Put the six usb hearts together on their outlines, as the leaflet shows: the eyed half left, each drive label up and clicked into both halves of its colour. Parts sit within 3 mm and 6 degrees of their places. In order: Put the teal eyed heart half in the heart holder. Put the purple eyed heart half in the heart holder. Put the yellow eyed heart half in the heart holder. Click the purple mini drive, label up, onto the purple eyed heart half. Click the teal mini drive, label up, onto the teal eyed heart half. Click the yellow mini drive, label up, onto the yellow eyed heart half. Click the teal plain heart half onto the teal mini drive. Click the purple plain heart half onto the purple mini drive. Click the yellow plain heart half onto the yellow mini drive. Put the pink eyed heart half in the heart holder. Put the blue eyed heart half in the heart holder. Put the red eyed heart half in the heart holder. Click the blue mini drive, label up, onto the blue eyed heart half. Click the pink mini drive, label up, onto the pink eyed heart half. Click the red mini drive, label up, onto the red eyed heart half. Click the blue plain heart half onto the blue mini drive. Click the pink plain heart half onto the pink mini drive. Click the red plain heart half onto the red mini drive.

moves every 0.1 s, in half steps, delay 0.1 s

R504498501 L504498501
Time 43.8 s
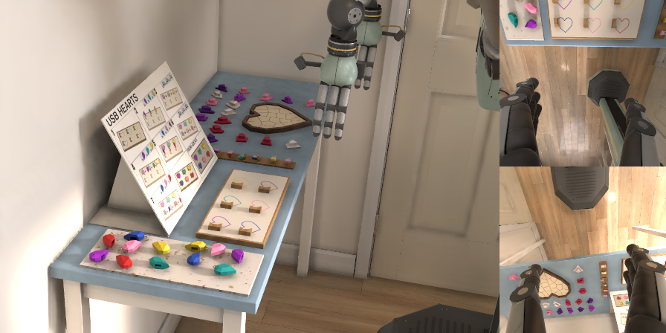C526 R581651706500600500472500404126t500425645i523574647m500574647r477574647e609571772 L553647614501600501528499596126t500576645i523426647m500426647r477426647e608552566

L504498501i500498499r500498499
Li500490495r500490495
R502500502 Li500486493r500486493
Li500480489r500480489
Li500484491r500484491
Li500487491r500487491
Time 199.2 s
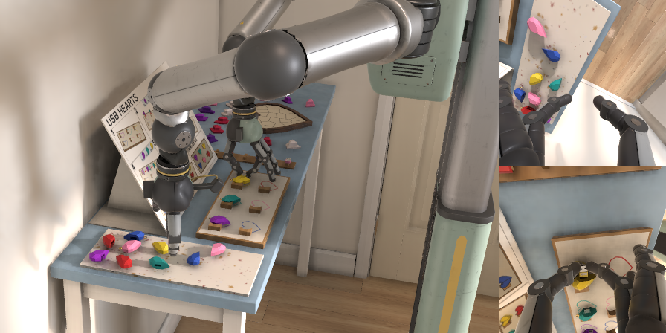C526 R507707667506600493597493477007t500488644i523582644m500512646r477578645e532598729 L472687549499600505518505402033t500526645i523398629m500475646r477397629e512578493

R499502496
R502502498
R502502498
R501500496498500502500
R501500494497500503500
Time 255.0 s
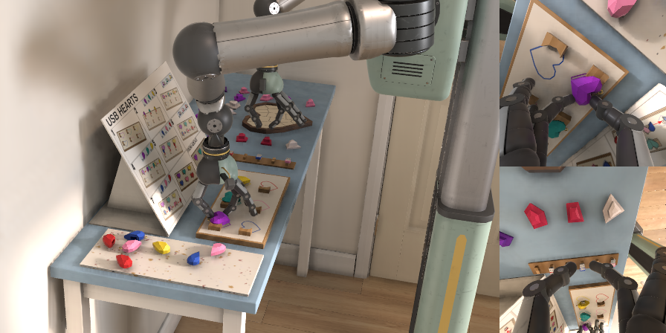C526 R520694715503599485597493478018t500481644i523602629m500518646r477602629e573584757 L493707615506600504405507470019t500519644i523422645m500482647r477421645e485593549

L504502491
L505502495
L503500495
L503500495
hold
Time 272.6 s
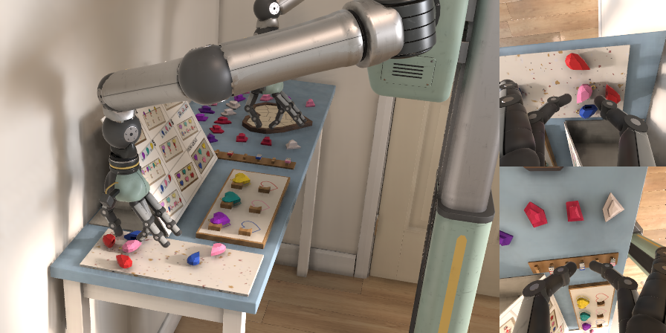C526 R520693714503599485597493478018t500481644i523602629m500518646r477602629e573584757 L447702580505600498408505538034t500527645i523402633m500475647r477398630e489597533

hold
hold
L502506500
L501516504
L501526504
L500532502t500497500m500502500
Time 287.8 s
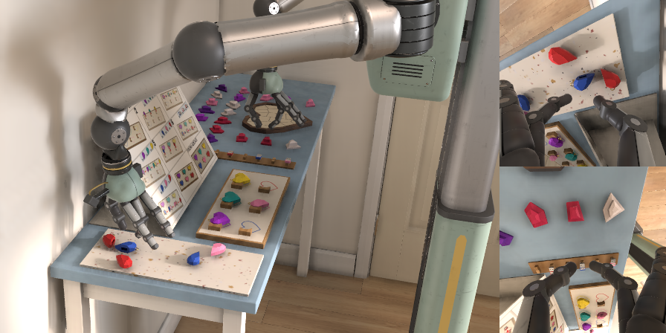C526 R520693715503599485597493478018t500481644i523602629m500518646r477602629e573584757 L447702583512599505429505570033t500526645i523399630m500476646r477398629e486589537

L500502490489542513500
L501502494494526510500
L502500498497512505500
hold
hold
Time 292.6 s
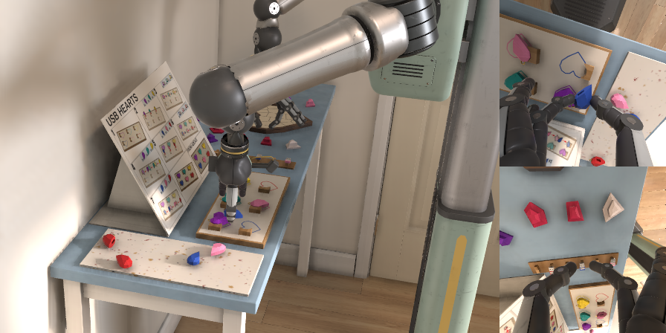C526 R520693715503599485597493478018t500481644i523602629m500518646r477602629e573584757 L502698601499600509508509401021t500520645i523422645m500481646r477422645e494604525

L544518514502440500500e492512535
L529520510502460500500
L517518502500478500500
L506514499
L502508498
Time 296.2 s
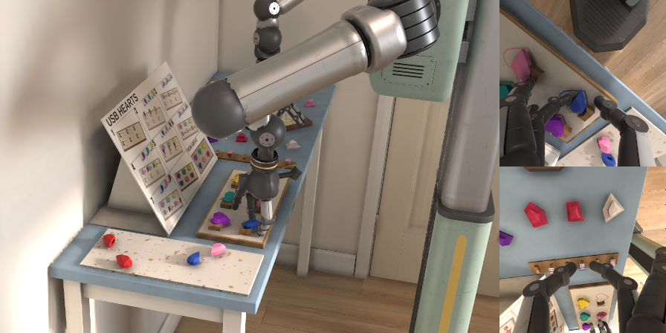C526 R520693715503599485597493478018t500481644i523602629m500518646r477602629e573584757 L515707604496600509535510407033t500526645i523422645m500476647r477422645e494611531

L493500489
L492500492
L492500494t500501500
hold
hold
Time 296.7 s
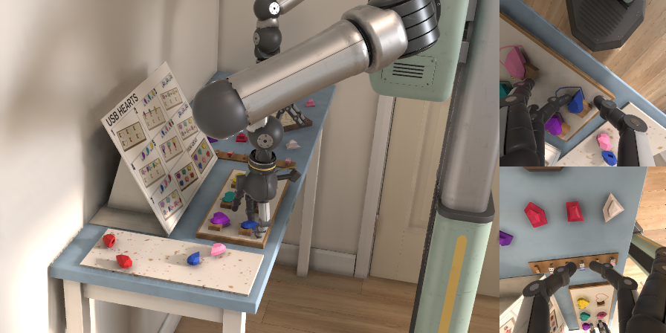C526 R520693715503599485597493478018t500481644i523602629m500518646r477602629e573584757 L514707602497600509532509406033t500526645i523422645m500475647r477422645e495610529

L500500502m500502499
L504500507t500499500
Lt500499500e496498509
hold
Lm500500501
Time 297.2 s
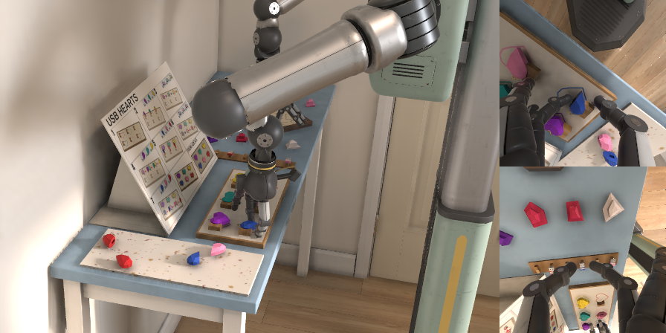C526 R520693715503599485597493478018t500481644i523602629m500518646r477602629e573584757 L514707603497600509532509406032t500526645i523422645m500477646r477422645e494610530

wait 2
Lt500499500
hold
Lt500498499
L502498500
L502492500
L500482498t500501500i500491495r500491495
L488472494500508500500i500486492m500499500r500486492
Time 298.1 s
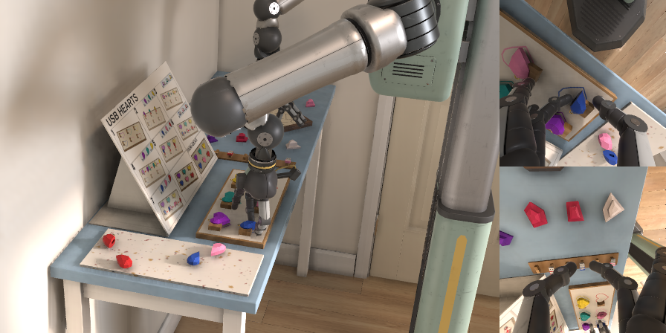C526 R520693715503599485597493478018t500481644i523602629m500518646r477602629e573584757 L514706603497600509533510406030t500524644i523422645m500476647r477422645e494610530

L473468492500520500500i500486492r500484491
L447470485500540500500i500487492r500485490
L425476478498556498500i500490493r500489491
L402484473498570498500i500491493r500494495e493450479
L388490470498582498500i500494495
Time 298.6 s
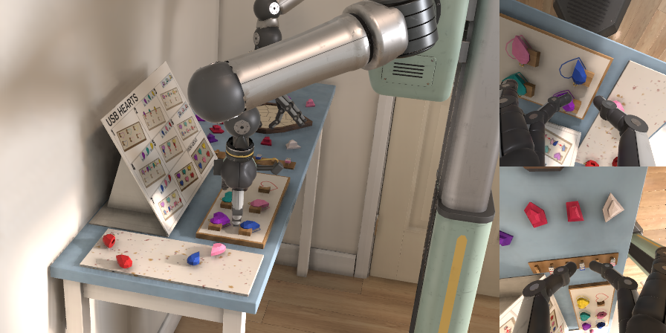C526 R520693715503599485597493478018t500481644i523602629m500518646r477602629e573584757 L500699600500600509498509400032t500525644i523403634m500476647r477402634e493601525

L382492470498588500500r500497498
L382492468498588500500i500498498r500496496
L384492469498588500500
L385492471500588502500e479466542
L384494469500588502500e476468555
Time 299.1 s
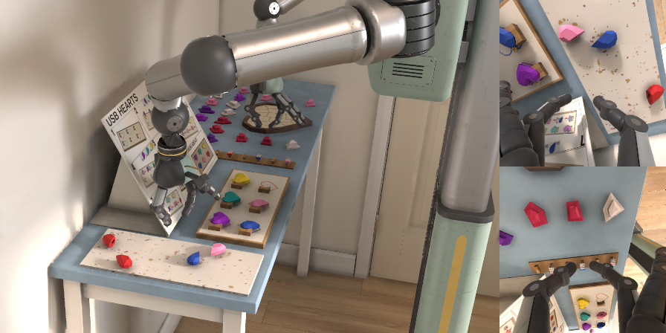C526 R520693715503599485597493478018t500481644i523602629m500518646r477602629e573584757 L467698591506600505425508434032t500526644i523398629m500476647r477398630e490591527

L383494472498588502500e480474566
L396498477499584504500e480484572
L408504484501578504500
L433514493498564502500
L455516500499546504500
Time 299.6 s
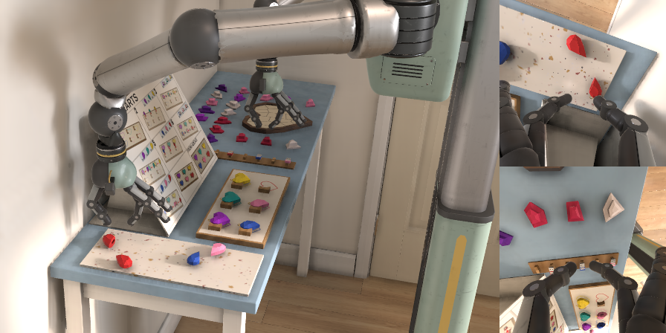C526 R520693715503599485597493478018t500481644i523602629m500518646r477602629e573584757 L438698585506600500400506505032t500526644i523398629m500476647r477397629e484585544

L478518503500528502500
L495516503500514502500
L504510501
hold
hold
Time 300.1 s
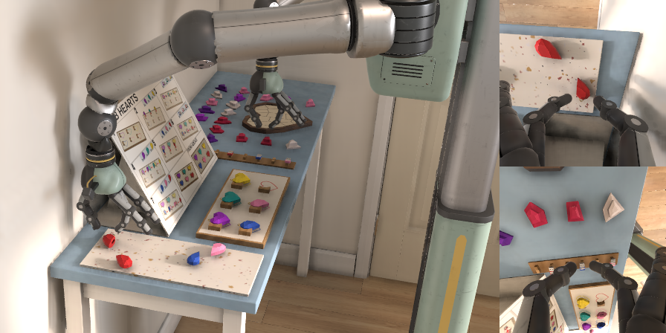C526 R520693715503599485597493478018t500481644i523602629m500518646r477602629e573584757 L434702586505600499403505524032t500526644i523398629m500476647r477397629e484588553

hold
hold
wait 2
L502508498
L502520498
L502530498500502500500e504538519
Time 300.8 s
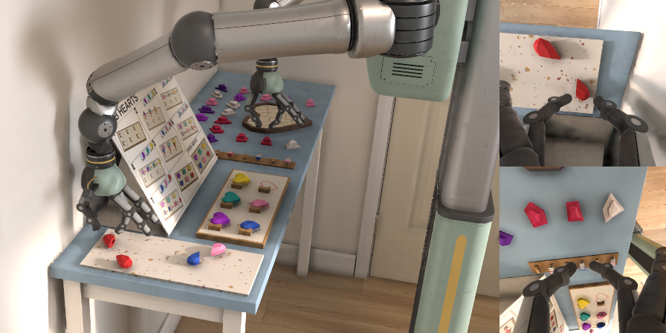C526 R520693715503599485597493478018t500481644i523602629m500518646r477602629e573584757 L434704586505600499403505524032t500526644i523398629m500476647r477397629e484588553

L502532498
L503524497
L502514498
hold
hold
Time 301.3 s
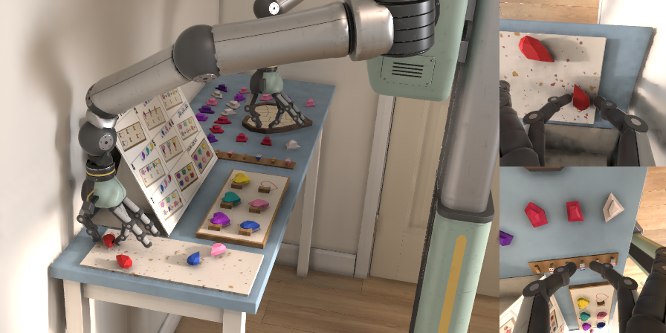C526 R520693715503599485597493478018t500481644i523602629m500518646r477602629e573584757 L434710586505600499403505525032t500526644i523398629m500476647r477397629e485595556

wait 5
L503500497
hold
hold
hold
hold
Lt500501501
hold
hold
hold
L502502498
hold
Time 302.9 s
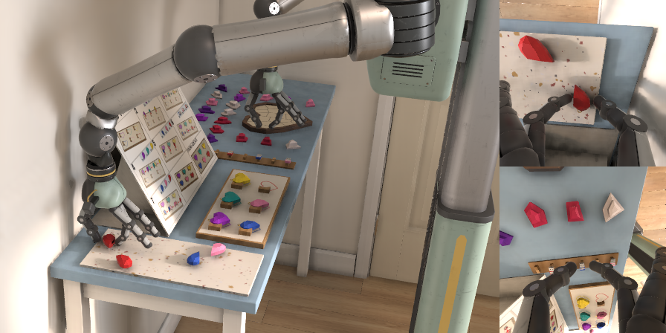C526 R520693715503599485597493478018t500481644i523602629m500518646r477602629e573584757 L434710586505600499403505525033t500526645i523398629m500476647r477397629e485595556

L504502499
hold
Lt500502500
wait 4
L503498497t500497500m500504500
L503494497t500496500m500505500
L503494497m500505500
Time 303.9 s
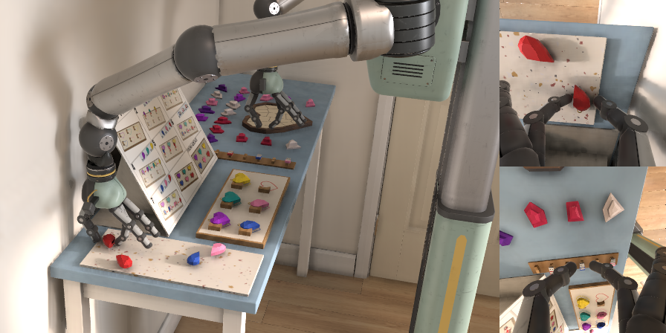C526 R520693715503599485597493478018t500481644i523602629m500518646r477602629e573584757 L434710586505600499403505525031t500525645i523398629m500477647r477397629e485595556

Lt500495500m500505500
Lt500498500m500505500
Lt500501500m500505500
Lt500498500m500503499
Lt500494498i500502502m500508496r500503503
Lt500489496i500505504m500513494r500506505
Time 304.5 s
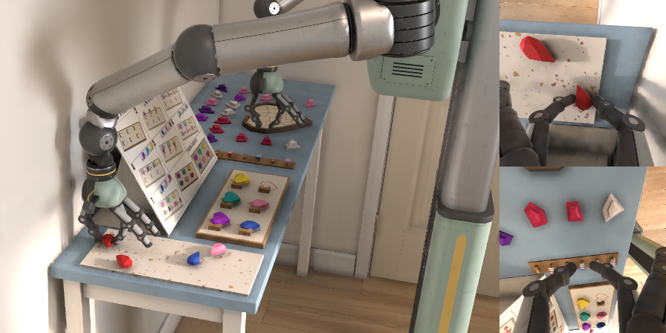C526 R520693715503599485597493478018t500481644i523602629m500518646r477602629e573584757 L434710586505600499403505525022t500523645i523398629m500483647r477397629e485595555

Lt500488496i500506505m500514494r500506505
Li500506505m500514495r500506505
Li500506505r500506505
L503496497i500507505r500507505
L503490497t500490497i500507504r500507505
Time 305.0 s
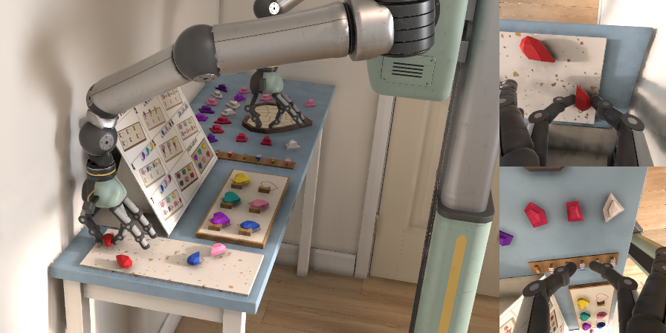C526 R520693715503599485597493478018t500481644i523602629m500518646r477602629e573584757 L434710586505600499403505525019t500520644i523405635m500484646r477404635e485595555

L504480499i500507504r500507504
L510468500i500507504r500507504
L520458497i500507504r500507504
L545460498i500506503r500507504
L570468500i500506503r500506503
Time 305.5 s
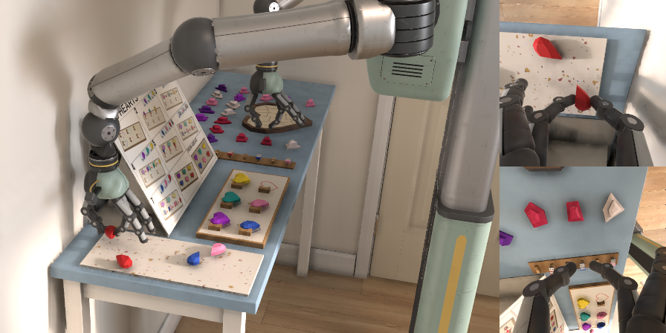C526 R520693715503599485597493478018t500481644i523602629m500518646r477602629e573584757 L436704586505600499403505525019t500520644i523415641m500484646r477415642e484590550

L588486500i500505503
L595502501
L580522500r500502501
L555534500
L531538499500498498500
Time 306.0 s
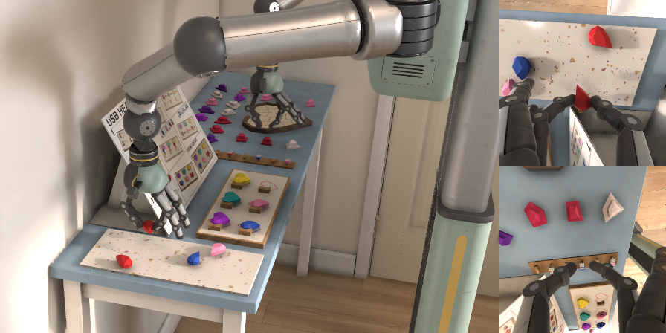C526 R520693714503599485597493478018t500481644i523602629m500518646r477602629e573584757 L457702587504600499403504525019t500520644i523421645m500484646r477421645e486587536

L512534499
L502522500
L502512498
hold
hold
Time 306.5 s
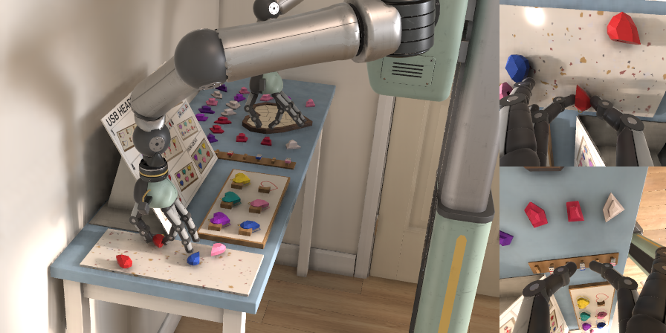C526 R520693715503599485597493478018t500481644i523602629m500518646r477602629e573584757 L461710587505600499403505524019t500520644i523422645m500484646r477422645e487592536

hold
Lt500495499m500507498
L502496500t500501500m500501500
Lm500499500
L502496498
Lt500501500m500499500
hold
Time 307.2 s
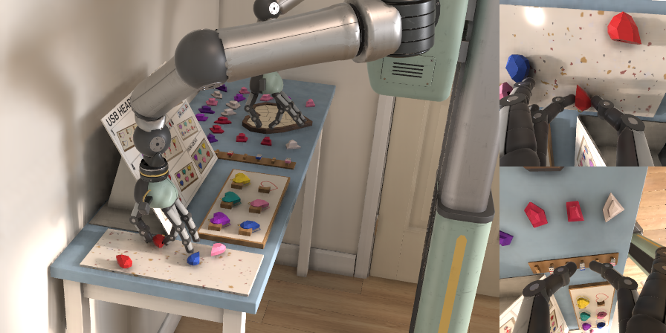C526 R520693715503599485597493478018t500481644i523602629m500518646r477602629e573584757 L461709587505600499403505524022t500522645i523422645m500482647r477422645e487591536

Lt500503500m500497500
hold
Li500497499r500497499
Lt500501500i500488494m500498500r500488493
L502496500i500486492r500483490
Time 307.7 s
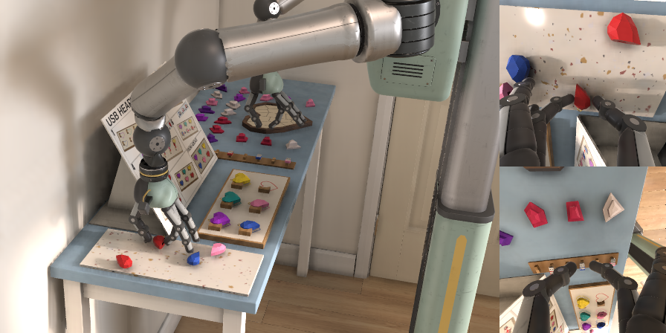C526 R520693715503599485597493478018t500481644i523602629m500518646r477602629e573584757 L461709587505600499403505524028t500524645i523421645m500479647r477421645e487591536

L502488500i500487492r500483489
L502480498500498500500t500501500i500490493m500498500r500487491
L502474498500488500500t500502500i500490492m500497500r500491493
L502470500500474500500i500492494
L502472500500452500500i500494495r500497497
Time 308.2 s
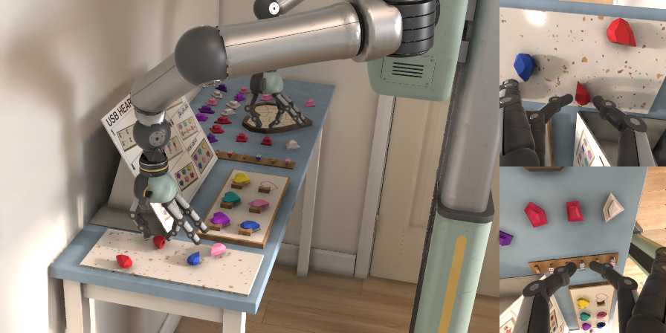C526 R520693715503599485597493478018t500481644i523602629m500518646r477602629e573584757 L461706587505600499402505520031t500525645i523404635m500477647r477401632e487590535

L500480500500432500500e505500487
L502490500500426500500i500499499r500499499e506510488
L502498502500428500500r500497497e506516490
L504502499500444500500r500497497
L502500500500466500500r500496497
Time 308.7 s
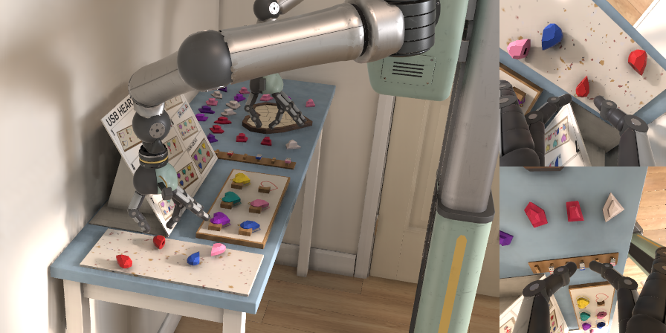C526 R520693715503599485597493478018t500481644i523602629m500518646r477602629e573584757 L461702588505600502408506462034t500526645i523398630m500475647r477400632e489591531

L502500500500484500500i500498498
Lr500497497
Lr500499499
hold
hold
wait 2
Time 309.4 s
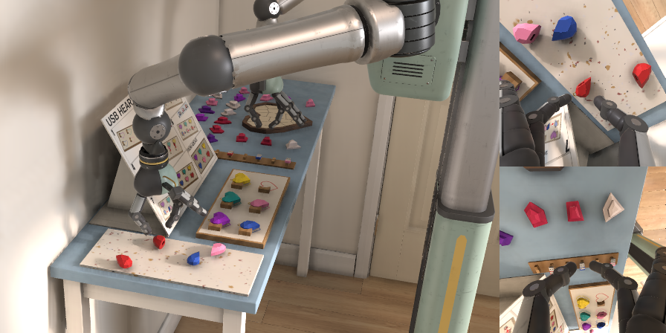C526 R520693715503599485597493478018t500481644i523602629m500518646r477602629e573584757 L461702588505600502415505447034t500526645i523399631m500475647r477397629e489592530

L503506497
L505516497
L505528497
L503534497t500498500i500498498m500502500
L502526498502498502500t500495500m500505500
L502514498
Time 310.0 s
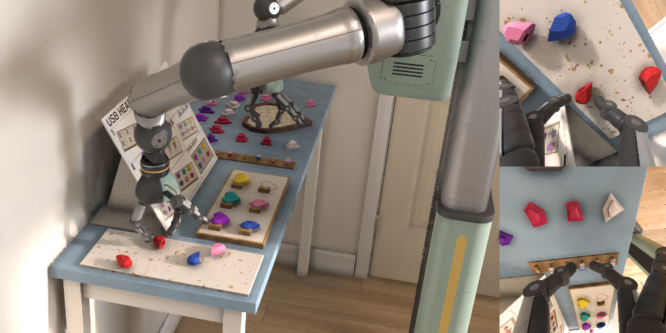C526 R520693715503599485597493478018t500481644i523602629m500518646r477602629e573584757 L462708588505600502415506448033t500526645i523399631m500475647r477397629e489595531

L502506498500500500500t500495500m500505500
Lt500495500m500505500
Lt500495500m500505500
Lt500497499i500498498m500506498r500501501
Lt500494497i500501501m500512495r500505505
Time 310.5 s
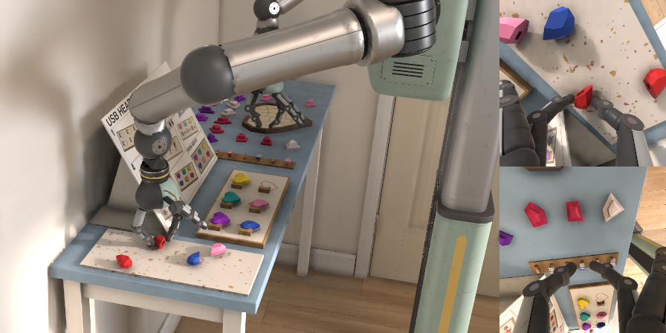C526 R520693715503599485597493478018t500481644i523602629m500518646r477602629e573584757 L462710587505600503415506447023t500521645i523400631m500480647r477397629e489596531

Lt500490496i500505504m500517493r500506505
Li500507505r500506505
Lt500489496i500507506r500508506
Li500507505r500505504
Li500507504r500504503
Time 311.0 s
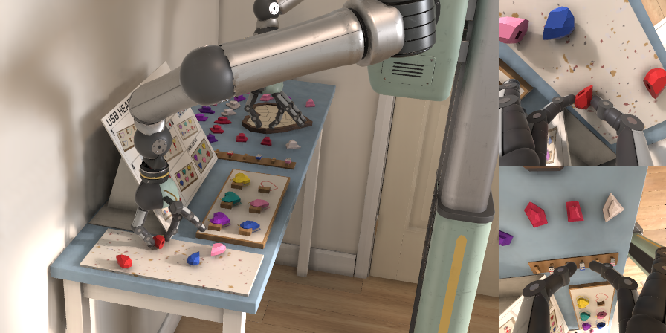C526 R520693715503599485597493478018t500481644i523602629m500518646r477602629e573584757 L462710587505600503415506447021t500521645i523406636m500482646r477407637e489596531

L502496498i500507504
L502490498i500506503
L504482499i500507504
L507468503500496500500
L512460509500492500500i500506503
